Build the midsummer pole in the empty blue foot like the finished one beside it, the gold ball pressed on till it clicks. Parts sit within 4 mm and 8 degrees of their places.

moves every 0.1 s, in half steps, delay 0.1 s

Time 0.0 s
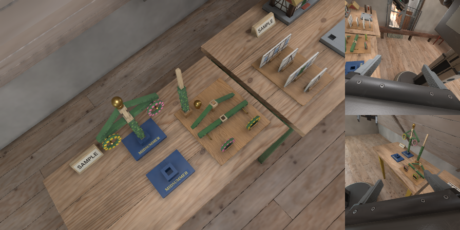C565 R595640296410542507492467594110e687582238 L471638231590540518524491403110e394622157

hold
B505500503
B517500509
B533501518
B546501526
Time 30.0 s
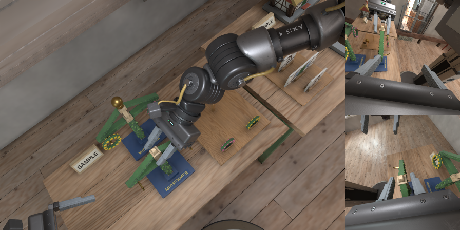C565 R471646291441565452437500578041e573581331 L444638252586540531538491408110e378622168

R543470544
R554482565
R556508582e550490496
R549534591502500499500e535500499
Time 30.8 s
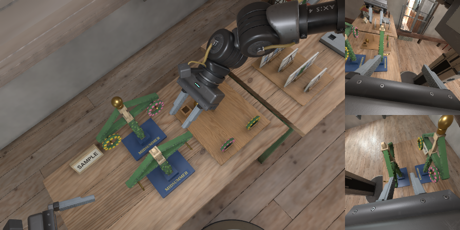C565 R487650317441566453437500578041e587580330 L444638252586540531538491408110e378622168

R540568586
R539570584
R537576582502500499500
R536578579503500497500
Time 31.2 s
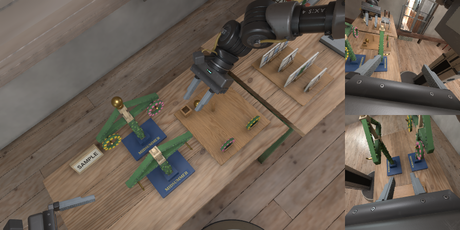C565 R496663335442567453437500578041e585587331 L444638252586541531538491408110e378622168

R536580577
R536580577502502499500
R531582572502502499500
R525582566
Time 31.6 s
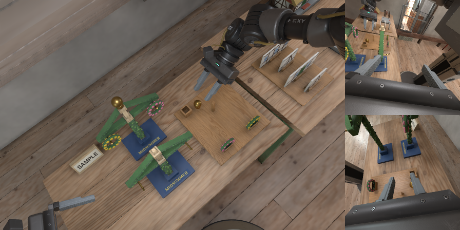C565 R503679351443568454437500578041e577597331 L444638252586541531538491408110e378622168

R508572541502500499500
R493558513
R486534497
R493514496
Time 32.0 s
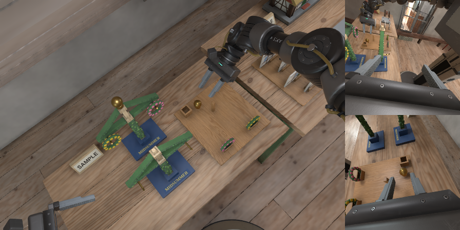C565 R506693360444569454437500578041e566612327 L444638252586541531538491408110e378622168

hold
hold
R491512494
R481524485
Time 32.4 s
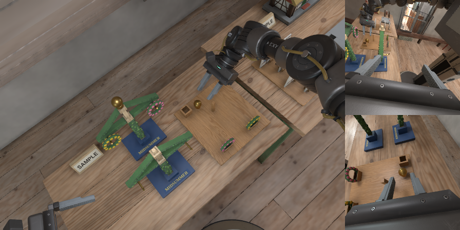C565 R505695359444569455437500578041e564614327 L444638252586541531538491408110e378622168

R472532479
R470532478500502498500
R472532479
R478528482
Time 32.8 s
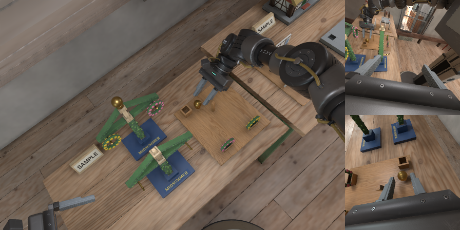C565 R500701355444570455437500578041e561618325 L444638252586540531538491408110e378622168

R486518490
hold
hold
hold
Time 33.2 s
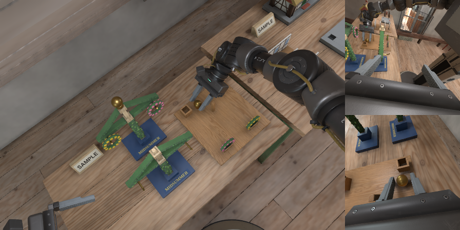C565 R497705353444570455438500578041e559621324 L444638252586540531538491408110e378622168

R500498500500500500460
hold
hold
hold
R500486498
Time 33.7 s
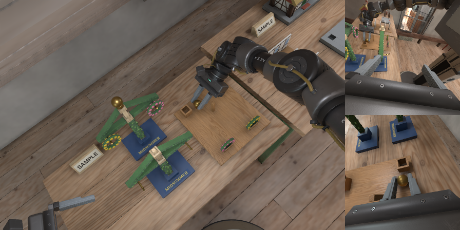C565 R497705353444570455438500578028e559621324 L444638252586540531538491408110e378622168

R499460496
R493432486
R481414462
R471408443
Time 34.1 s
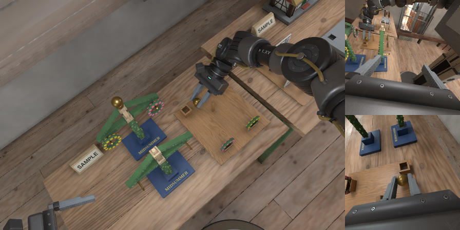C565 R496698352444570456438500579028e564613327 L444638252586540531538491408110e378622168

R467408434
R464408429
R464410429
R465410427
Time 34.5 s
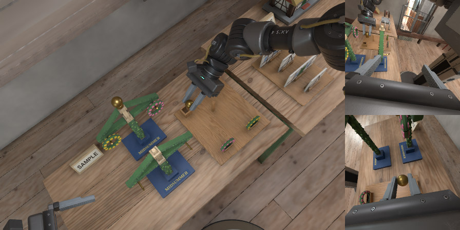C565 R490680340444570456438500579028e573596331 L444638252586540531538491408110e378622168

R467412428500498502500
R465412425
R467414426
R468416424
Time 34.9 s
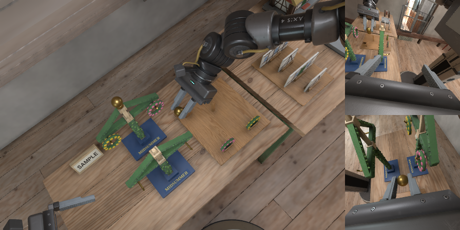C565 R483662325444570456438499578028e578586331 L444638252586540531538491408110e378622168

R470416422
R471416418
R472416416
R473420419
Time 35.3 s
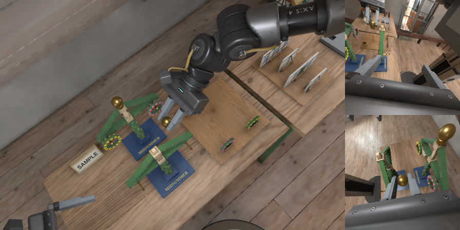C565 R477645310444570456438500578028e578577330 L444638252586540531538491408110e378622168

R475426421
R479448435
R485482453
R492504475
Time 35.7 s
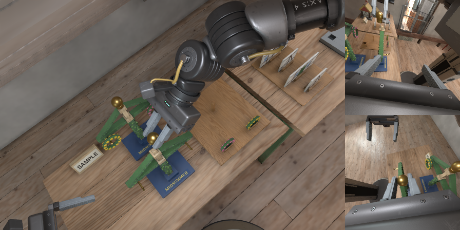C565 R472631294444570456438499578028e574570329 L444638252586540531538491408110e378622168

hold
hold
hold
hold
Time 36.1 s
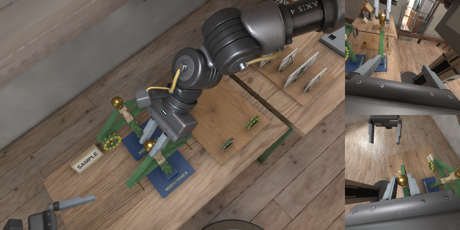C565 R471631291444570455437500578028e572570329 L444638252586541531538491408110e378622168

R500508498
R502514499
R502518499498498500500
R502516500
